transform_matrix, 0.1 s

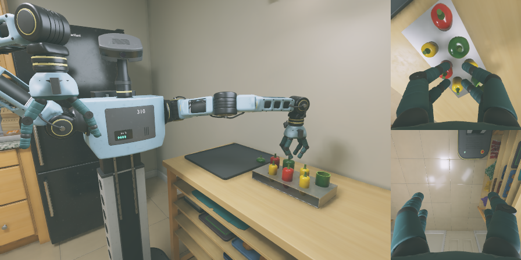R 382 -250 1219, 0 0 -100, 0 100 0, 112, tips 19 -66 131, 19 66 131, -19 66 131, -19 -66 131. L 488 576 1014, -1 6 -100, 56 83 4, 20, tips 18 18 131, 19 -18 131, -19 -18 131, -19 18 131. Base. Camera 906 -276 1330, -78 58 -23, 60 80 -1
right matrix: -1.000 0.000 -0.002 0.382 0.000 1.000 0.001 -0.250 0.002 0.001 -1.000 1.219; gripper: 0.112; thumb: 0.019 -0.066 0.131; index: 0.019 0.066 0.131; middle: -0.019 0.066 0.131; ring: -0.019 -0.066 0.131
left matrix: -0.831 0.556 -0.012 0.488 0.555 0.830 0.059 0.576 0.043 0.042 -0.998 1.014; gripper: 0.020; thumb: 0.018 0.018 0.131; index: 0.019 -0.018 0.131; middle: -0.019 -0.018 0.131; ring: -0.019 0.018 0.131
base: 0.000 0.000 0.000

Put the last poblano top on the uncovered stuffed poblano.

left matrix: -0.719 0.693 -0.048 0.427 0.678 0.716 0.167 0.610 0.150 0.087 -0.985 1.015
